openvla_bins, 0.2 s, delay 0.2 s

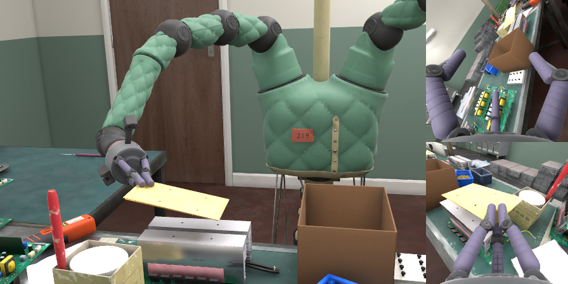R -129 81 908, 43 33 -84, -71 -45 -54, 6. L 497 -27 934, -95 19 -26, -24 10 96, 102. Camera 1236, -4 -96 -27

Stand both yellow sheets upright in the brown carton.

128 128 128 128 128 128 1 128 128 128 128 128 128 255
